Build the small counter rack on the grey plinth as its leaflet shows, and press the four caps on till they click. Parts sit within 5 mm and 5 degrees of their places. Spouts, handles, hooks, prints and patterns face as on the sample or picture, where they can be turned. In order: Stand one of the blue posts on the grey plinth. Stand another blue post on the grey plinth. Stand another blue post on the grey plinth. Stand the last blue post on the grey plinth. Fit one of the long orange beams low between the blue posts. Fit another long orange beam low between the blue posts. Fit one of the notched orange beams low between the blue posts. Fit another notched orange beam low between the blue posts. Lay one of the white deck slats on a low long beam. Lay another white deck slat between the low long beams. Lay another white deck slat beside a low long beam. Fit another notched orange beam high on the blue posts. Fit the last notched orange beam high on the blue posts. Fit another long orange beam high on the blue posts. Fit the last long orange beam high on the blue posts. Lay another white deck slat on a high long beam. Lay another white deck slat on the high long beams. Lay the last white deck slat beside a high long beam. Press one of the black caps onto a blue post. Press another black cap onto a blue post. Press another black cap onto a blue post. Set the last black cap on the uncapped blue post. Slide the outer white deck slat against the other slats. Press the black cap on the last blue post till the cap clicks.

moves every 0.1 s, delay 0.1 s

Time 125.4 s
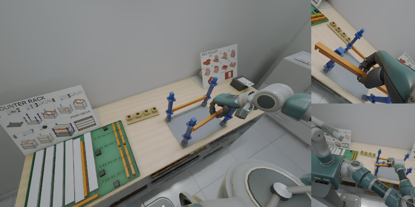C548 R576613335502600501447500585007t516535624i525557625m505557625r490543555l478542551e624541245 E474548

R522549504500507499500e502511514
R511553503500504500500e503511521
R505549504e502512526
R499540506501501499500e501515526
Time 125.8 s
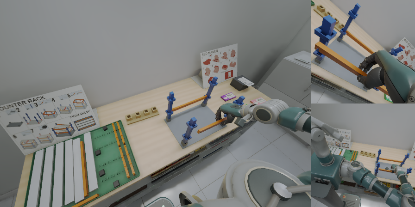C548 R588632336502600501457500590007t516535624i525557625m505557625r490543555l478542551e624544248 E474548

R495531509
R493522510
R493515508500500500500
R496508504
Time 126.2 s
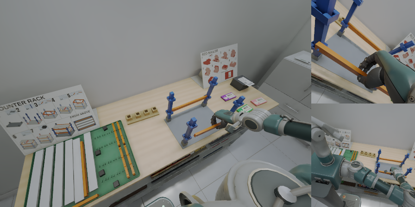C548 R588646340503600501458500591007t516535624i525557625m505557625r490543555l478542551e624549257 E474548

hold
hold
hold
Rt502521492i497489496m500490495
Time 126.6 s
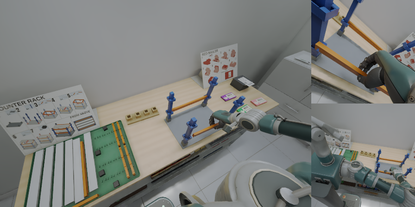C548 R587648341503600501458500591007t516535624i525557625m505557625r490543555l478542551e624551260 E474548

R497499499
hold
R497499499
hold
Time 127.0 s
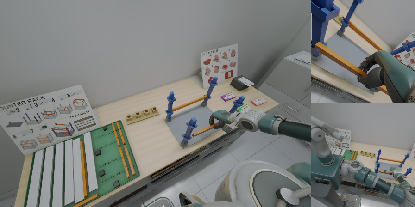C548 R587648341503600501458500591007t515535624i524557625m506557625r490543555l478542551e624551260 E474548

hold
R497502500500501499500
R496505501499502498500
R494507504
R494507507500501499500
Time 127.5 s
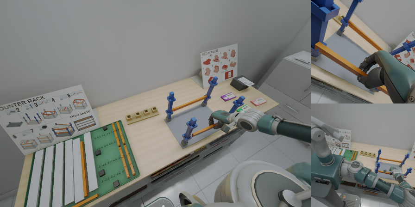C548 R586649341504600500459501591007t515535624i524557626m506557625r490543555l478542551e624553261 E474548

R494505507
R494503505
R494501504
R494500505500499500500
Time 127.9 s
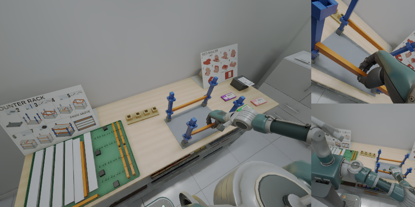C548 R584652344505600500460502592007t515535624i524557625m506557625r490543555l478542551e624555264 E474548

R495500505500497500500
R496500505500497500500
R497502503500498500500
R498504501
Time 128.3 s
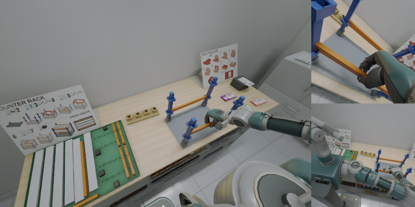C548 R583652347504600500457502590007t515535624i524557625m506557625r490543555l478542551e623554268 E474548

R499507498
R499508498
R498508499
R498506499
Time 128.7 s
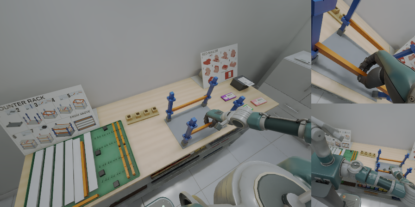C548 R583655347504600500457502590007t515535624i524557625m506557625r490543555l478542551e622555270 E474548

R498503499
hold
hold
hold
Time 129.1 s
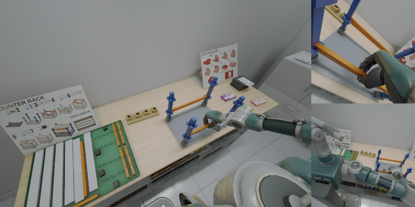C548 R583657347504600500457502590007t515535624i524557625m506557625r490543555l478542551e622556270 E474548

R499500499500499500500t501511496i499494498m500495497
Rt499500500i500499500m500499500
Rt500499500i500501500m500501500
Rt500499500i500502500m500502500
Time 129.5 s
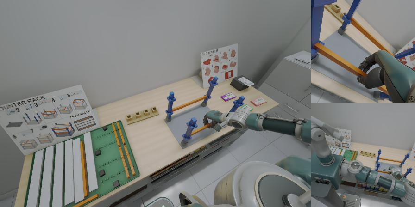C548 R583657347504600500456502590009t515534625i524557626m506558626r490543555l478542551e622555271 E474548

Rt500499500i500502500m500502500
Rt500498500i500503500m500503500
Rt500493500i500508500m500508500r500498504l501498502
Rt500494500l500499503
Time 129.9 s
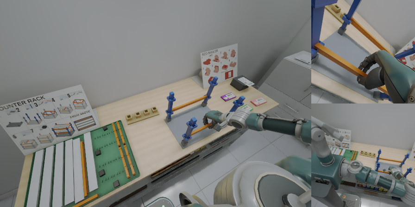C548 R583657347504600500456502590017t515530625i524562626m506563626r490543556l478542552e622555271 E474548

Rr500498507l501498505
Rl500499504
Rr500500504
Rr500500502l500500502
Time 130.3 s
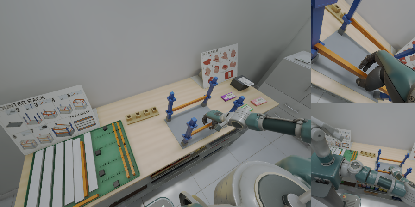C548 R583657347504600500456502590026t515526625i524567626m506567626r490541563l478540557e622555271 E474548

R498497498r500500502
R498491498r500500502l501500502
R496480498t500502499i500498499m500498499l501499502e503494490
R493467497500498500500t501508499i499495499m500496499r500499500l501499500
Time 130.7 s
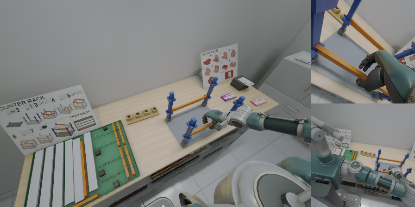C548 R583653347504600500456502590025t515527624i524566625m506567625r490541566l479539559e623554269 E474548

R485457494500495500500t500502500i500497500m500497500r500499500l500500501
R477454490499492499500t500503500i500499500m500498500e503490481
R470453489499490499500t501510497i499495499m500494498r500501498l500501498
R468453489499489500500t500501500i500499500m500499500r500501500l501500500
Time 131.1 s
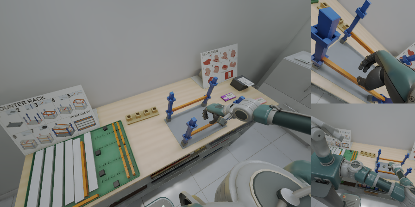C548 R576638345505600500449502586017t515531624i524563625m506563625r490540566l479539560e624551263 E474548

R468453488499488500500t500506498i500496499m500497499r500500499l500500499
R468453488499488500500t499495502i501502501m500502501r500500501l500499501
R469456489499489500500m500502501r500500501l500500501e500502499
R472462490499491500500e500505502
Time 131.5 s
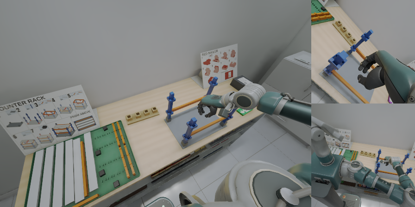C548 R564618340505600500436503576012t515534624i524561625m506561625r490540565l479539559e624549259 E474548

R475473491499491500500i500501500
R476485492499492500500t500499500
R472495491499490500500
R463499487498487499500
